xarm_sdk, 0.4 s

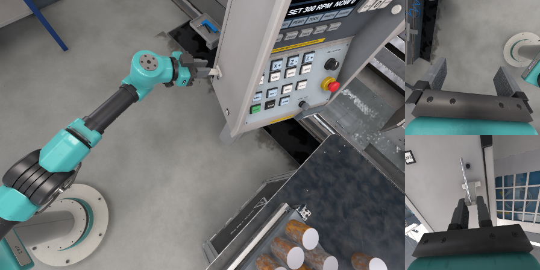R 1018 -149 1104, 88 -37 -30, 38 92 0, 20. L 466 169 1227, 36 -28 -89, -93 -19 -32, 94. Camera 706 -425 1640, 28 18 -94, 75 -66 9
right.set_servo_cartesian([1018.2, -149.4, 1104.2, 179.7, 72.8, 157.0])
right.set_gripper_position(180)
left.set_servo_cartesian([466.1, 168.8, 1227.1, -160.1, -19.2, -85.4])
left.set_gripper_position(850)

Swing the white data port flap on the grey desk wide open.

right.set_servo_cartesian([1017.3, -148.4, 1105.4, 181.1, 72.9, 158.5])
right.set_gripper_position(479)
left.set_servo_cartesian([466.1, 168.7, 1227.1, -160.1, -19.2, -85.4])
